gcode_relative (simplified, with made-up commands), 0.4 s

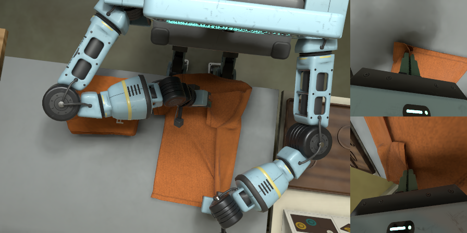R 288 11 836, -1 57 -82, 3 -82 -57, 2. L 619 76 837, 5 -1 -100, -7 -100 0, 2. Base. Camera 476 -81 2002, -11 -1 -99, -12 99 0

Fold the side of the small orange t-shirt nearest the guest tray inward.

T1 G91 G1 X0.1 Y8.2 Z13.9 A-0.8 B-0.9 C1.0 S0.0
T2 G91 G1 X0.2 Y5.1 Z5.3 A0.0 B0.0 C0.0 S0.0
